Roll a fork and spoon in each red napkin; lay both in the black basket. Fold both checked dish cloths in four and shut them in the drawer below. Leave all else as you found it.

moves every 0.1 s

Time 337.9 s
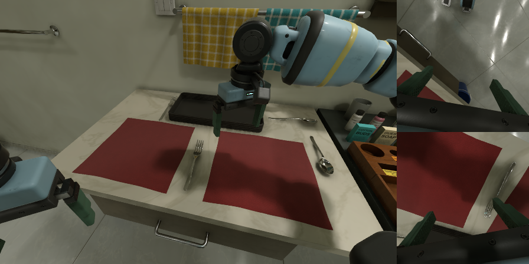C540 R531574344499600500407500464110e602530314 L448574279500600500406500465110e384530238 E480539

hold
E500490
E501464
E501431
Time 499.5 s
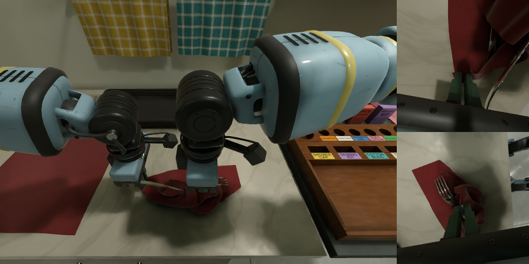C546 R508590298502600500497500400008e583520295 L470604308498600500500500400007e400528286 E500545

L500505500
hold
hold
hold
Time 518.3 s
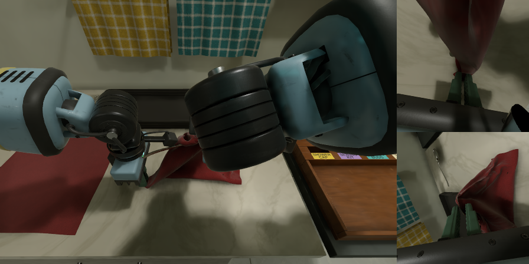C546 R514566320501571571497571430012e588510290 L470604309499600500501500400007e400529286 E500545

R505504501500502501500
R505504501
R504505501500502501496
R504505500
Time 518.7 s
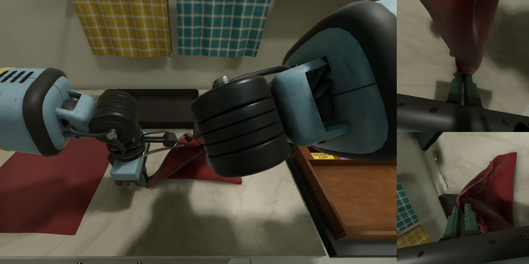C546 R516568319502571571496571429009e589511290 L470604309499600500501500400007e400529286 E500545

R504505500500501500496
R504504501
R503503501500501501497
hold
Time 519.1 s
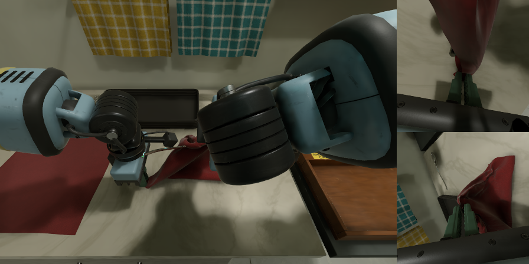C546 R517569319501570571497571430008e591512290 L470604309499600500501500400007e400529286 E500545

R501500501500501501497
hold
R500500502
hold
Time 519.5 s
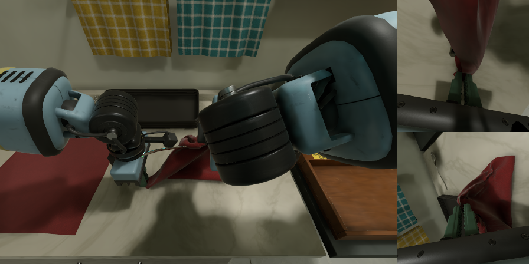C546 R517569319501570571497571430007e591512290 L470604309499600500501500400007e400529286 E500545

hold
hold
hold
R502500501
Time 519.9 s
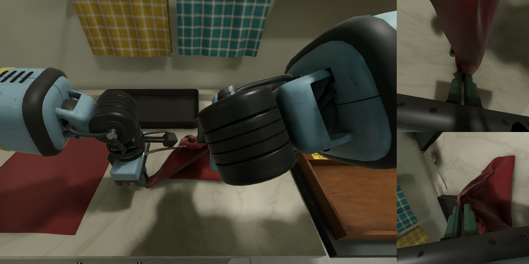C546 R517569319501570571497571430007e591512290 L470604309499600500501500400007e400529286 E500545

R504499501e501496497
R506499501
R507499501500502500497
R507500501
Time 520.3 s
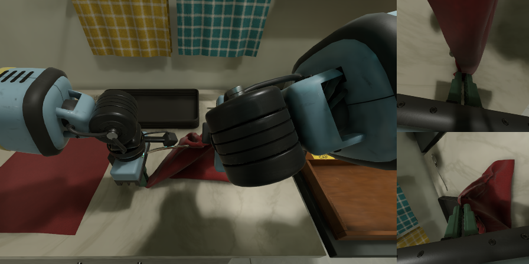C546 R519569319501570571497571430006e592511289 L470604308499600500501500400007e400529286 E500545

R507500501
R507500501500501501500
R507499501
R507499501
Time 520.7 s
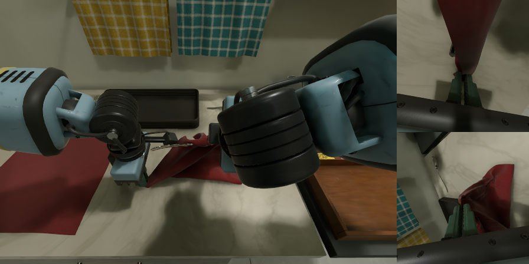C546 R521569318501570571497571430006e595511288 L470604308498600500500500400007e400529286 E500545

R507499501
R507500501
R508500501
R508499501
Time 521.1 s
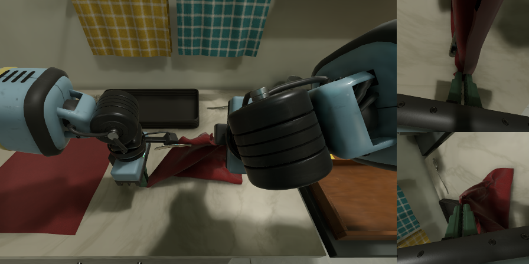C546 R524569318501570571497571430005e598512288 L470604308498600500500500400007e400529286 E500545

R508499501
R508498501
R508498502
R507497502
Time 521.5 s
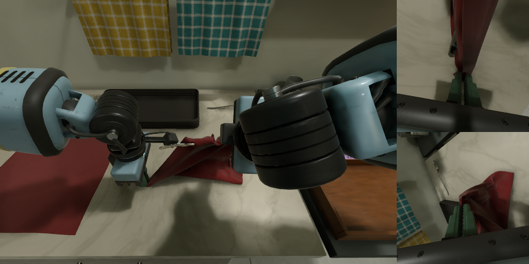C546 R526569318501571571497571429005e600512287 L471604308499600500500500400007e400529286 E500545

R508497502
R508496502
R509496502
R509496502
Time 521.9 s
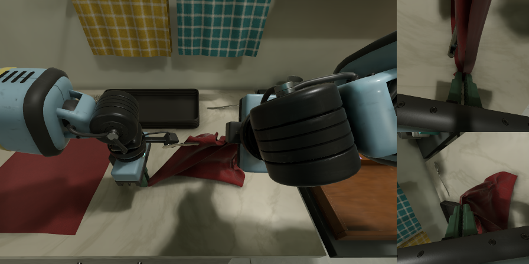C546 R528568318500571571497571429005e603512285 L471604308499600500500500400007e400529286 E500545

R498500501500501500500
hold
hold
R502499502
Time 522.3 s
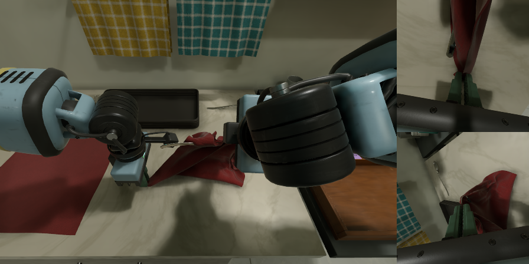C546 R527568318500571570497570429004e602512286 L471604308499600500500500400007e400529286 E500545

hold
hold
hold
hold
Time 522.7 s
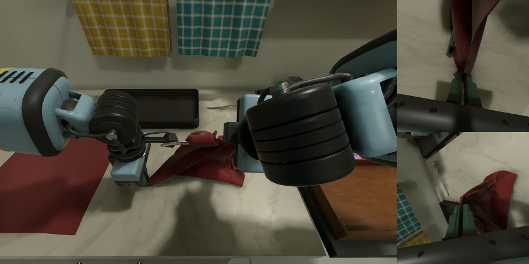C546 R527568318500571570497570429004e602512286 L471604308500600500500500400007e400529286 E500545

hold
hold
hold
hold
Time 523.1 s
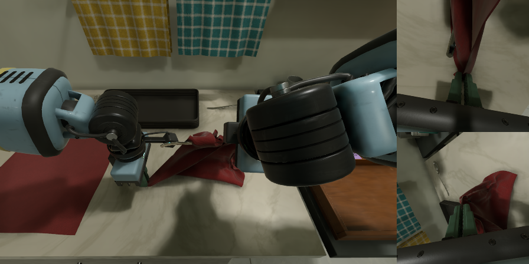C546 R527568318500571570497570429004e602512286 L471604308500600500500500400007e400529286 E500545

hold
hold
hold
hold
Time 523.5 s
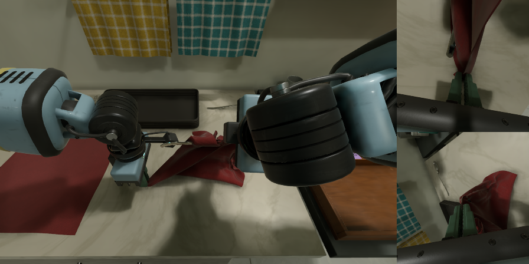C546 R527568318500571570497570429004e602512286 L471604308500600500500500400007e400529286 E500545

hold
hold
hold
R501499501501501500492
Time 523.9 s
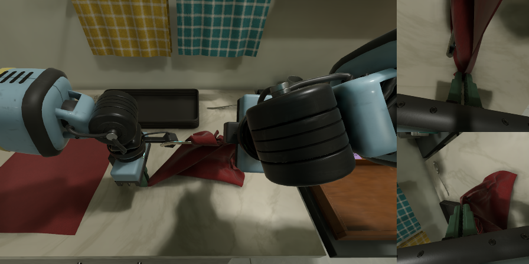C546 R527568318500571570497570429004e602512286 L471604308500600500500500400007e400529286 E500545

hold
hold
hold
hold
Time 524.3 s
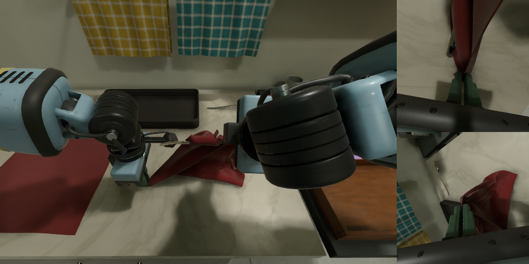C546 R527568318500570571497571430004e602512286 L471604308500600500500500400007e400529286 E500545

hold
hold
hold
hold
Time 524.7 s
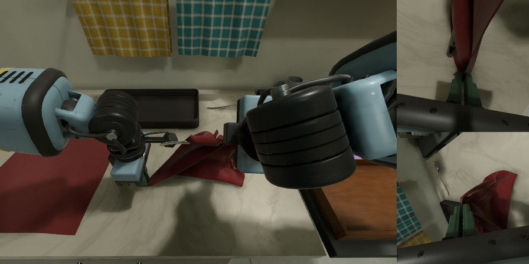C546 R527568318500571571497571430004e602512286 L471604308500600500500500400007e400529286 E500545

hold
hold
hold
hold
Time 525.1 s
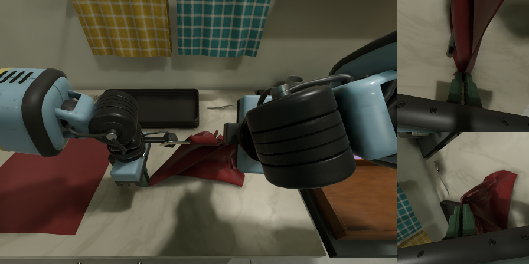C546 R527568318500570571497571430004e602512286 L471604308500600500500500400007e400529286 E500545

hold
hold
hold
hold
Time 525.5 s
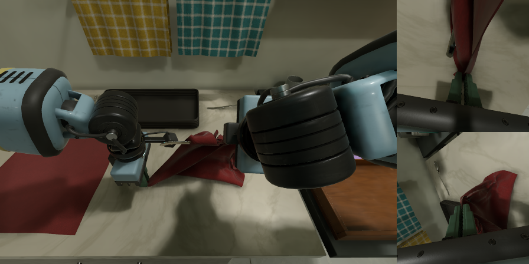C546 R527568318500570571497571430004e602512286 L471604308500600500500500400007e400529286 E500545

hold
hold
R501500502499502499500 L492504498499500502507
R501501501497503498500 L487499497499500502513
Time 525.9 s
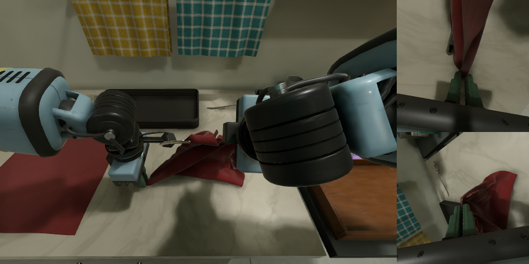C546 R527569318501571570497570429004e602512286 L469604308499600500500500400017e399529285 E500545

R500502500497502498500 L486493498
R499503498496501499500 L488486499500500501505
R499503497493500500500 L486478500
R499503496490500500500 L482472500500500500505
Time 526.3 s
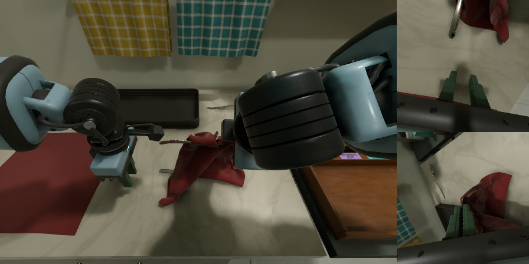C546 R527570317503577564497564423004e601512286 L463597307498600499500499400030e394527281 E500545

R499503495489500500500 L481469500
R499503495488500501500 L482468500e487486484
R499502495487500501500 L491468500
R498502495487500501500 L500468500500500500503
